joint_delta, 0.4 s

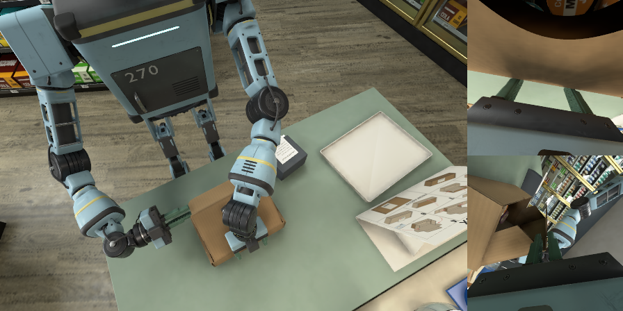R joints 39 23 -35 69 -54 75 -52, 457 -71 944, -10 99 0, -73 -8 68, 12. L joints 72 4 -73 47 -132 72 50, 608 74 847, 26 3 -97, -11 99 1, 80. Torso joints 511. Base. Camera 730 31 1703, -46 11 -88, 35 93 -7

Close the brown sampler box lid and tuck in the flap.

R535579506629479470596499 L500501500501500500500501 B500500500
